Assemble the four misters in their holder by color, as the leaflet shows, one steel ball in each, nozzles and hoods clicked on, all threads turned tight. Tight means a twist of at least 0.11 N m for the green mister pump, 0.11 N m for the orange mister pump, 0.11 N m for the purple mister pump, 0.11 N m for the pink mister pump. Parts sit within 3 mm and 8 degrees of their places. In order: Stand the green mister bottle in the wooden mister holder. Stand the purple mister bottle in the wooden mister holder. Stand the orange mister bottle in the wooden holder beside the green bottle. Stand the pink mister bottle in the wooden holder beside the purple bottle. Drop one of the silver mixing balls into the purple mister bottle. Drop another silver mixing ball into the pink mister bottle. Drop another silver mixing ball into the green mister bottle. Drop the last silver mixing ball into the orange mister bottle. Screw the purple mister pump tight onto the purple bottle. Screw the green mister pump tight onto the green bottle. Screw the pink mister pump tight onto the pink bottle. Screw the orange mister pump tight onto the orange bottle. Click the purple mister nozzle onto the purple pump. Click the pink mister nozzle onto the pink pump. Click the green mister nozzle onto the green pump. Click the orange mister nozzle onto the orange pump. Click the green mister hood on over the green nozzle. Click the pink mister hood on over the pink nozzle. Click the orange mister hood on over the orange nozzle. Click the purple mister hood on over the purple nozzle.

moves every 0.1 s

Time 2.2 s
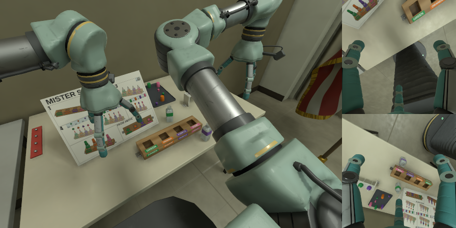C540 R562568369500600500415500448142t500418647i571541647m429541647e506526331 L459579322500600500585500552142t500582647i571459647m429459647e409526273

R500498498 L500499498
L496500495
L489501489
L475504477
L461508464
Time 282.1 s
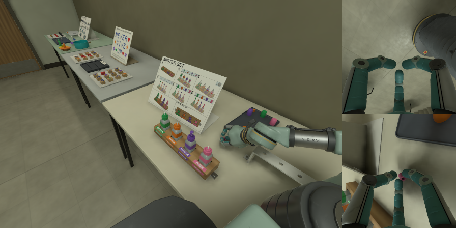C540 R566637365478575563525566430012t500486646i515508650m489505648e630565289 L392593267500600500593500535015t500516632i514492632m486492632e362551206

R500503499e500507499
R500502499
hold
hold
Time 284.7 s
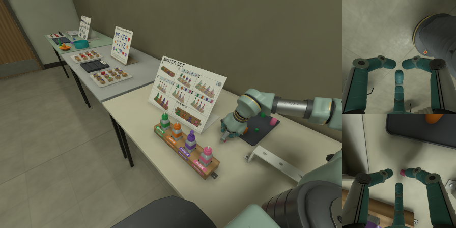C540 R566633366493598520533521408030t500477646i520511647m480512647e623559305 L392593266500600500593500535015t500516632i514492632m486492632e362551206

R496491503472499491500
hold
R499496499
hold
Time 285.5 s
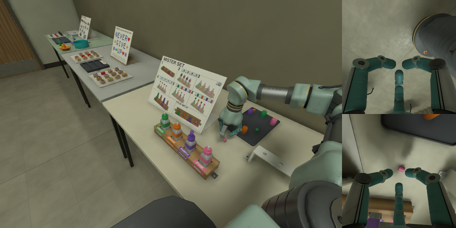C540 R565631366500600500534500406030t500477646i520511647m480512647e614557316 L392593266500600500593500535015t500516632i514492632m486492632e362551205

R502503500500494500500
R503508501500489500500
R503517501500489500500
R502523500501492500500
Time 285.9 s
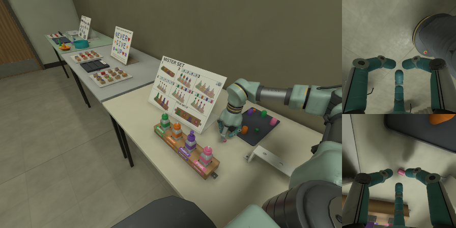C540 R566635366500600500543500410030t500477646i520511647m480512647e614557317 L392593266500600500594500535015t500516632i514492632m486492632e362551205

R500523499
R500518499
hold
R500504499
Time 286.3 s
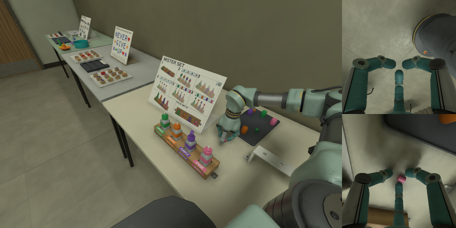C540 R566641366500600501545501411030t500477646i520511647m480512647e613558318 L392593266500600500593500535015t500516632i514492632m486492632e362551205

hold
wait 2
Rt500504500i496498500m504497500
hold
R500499499500500500500t500504500i496498500m504497500
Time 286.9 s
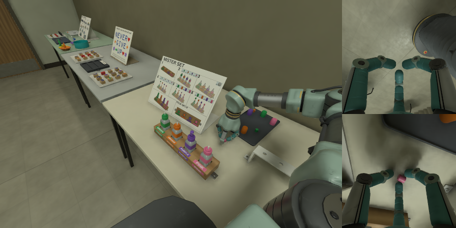C540 R566641366500600501545501411024t500480646i518510647m483510647e613558318 L392593266500600500593500535015t500516632i514492632m486492632e362551205

Rt500504500i495498500m504497500
Rt500504500i496498500m504498500
Rt500504500i496497500m504498500
Rt500504500i495497500m502499500
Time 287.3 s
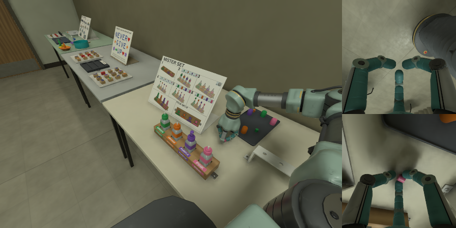C540 R566641366500600501545501411016t500485646i514508647m486508647e613558318 L392593266500600500593500535015t500516632i514492632m486492632e362551205

Rt500504501i500500499m500501500
Rt500504500i500501499m500500499
Rt500505500
Rt500505500
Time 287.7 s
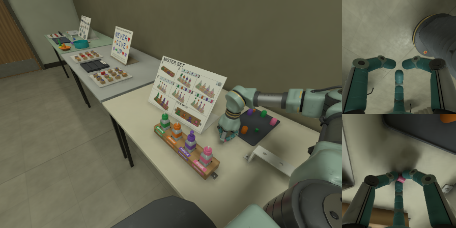C540 R566641366500600501545501411013t500490647i514508646m486508646e613558318 L392593266500600500594500535015t500516632i514492632m486492632e362551205

Rt500505500
Rt500502498i496497498m504498498
Rt500504496i492495496m508496496
Rt500505495i489493494m511494494
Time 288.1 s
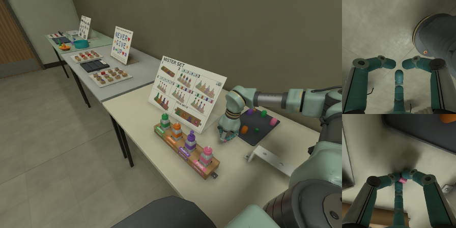C540 R566641366500600501545501411008t500494645i513507646m487507646e613558318 L392593266500600500594500535015t500516632i514492632m486492632e362551205

Rt500505497i490495495m510495495
R500497499t500503499i490497496m510497496
R500493499t500499501i493501498m507500498
R500486499
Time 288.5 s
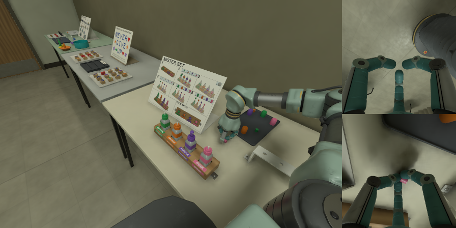C540 R566640366500600501545501411004t500496644i512505645m488505645e613558318 L392593266500600500594500535015t500516632i514492632m486492632e362551205

R500477499
R500471499t500501499i494498497m507498497
R500471499t500502499i493497496m508497496
R500477499t500503499i491497496m509497496
